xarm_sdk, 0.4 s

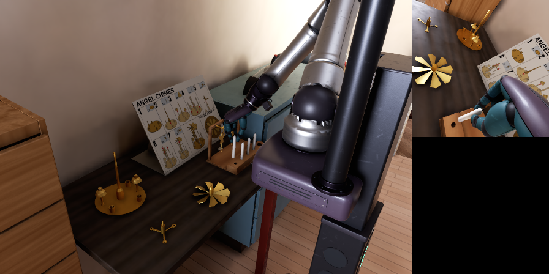R 371 -113 142, 1 0 -100, 70 71 1, 2, tips 15 33 124, 16 53 126, 6 46 63, -11 42 56, -22 42 51. Base. Camera -196 796 740, 53 -69 -49, -79 -62 2
arm.set_servo_cartesian([370.8, -112.7, 141.7, 179.7, 0.1, 135.4])
arm.set_gripper_position(15)
arm.move_thumb(15.2, 32.8, 124.1)
arm.move_index(16.3, 53.5, 125.7)
arm.move_middle(6.1, 45.5, 62.7)
arm.move_ring(-10.5, 42.4, 55.8)
arm.move_little(-22.0, 41.9, 50.8)
base.move(0.0, 0.0, 0.0)

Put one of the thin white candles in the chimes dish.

arm.set_servo_cartesian([459.3, -32.6, 160.3, 179.8, 0.0, 138.9])
arm.set_gripper_position(0)
arm.move_thumb(16.9, 44.2, 120.8)
arm.move_index(18.7, 41.5, 121.0)
arm.move_middle(6.1, 44.6, 63.2)
arm.move_ring(-10.8, 42.6, 55.6)
arm.move_little(-21.6, 41.9, 50.7)
base.move(-0.1, -0.1, 0.0)
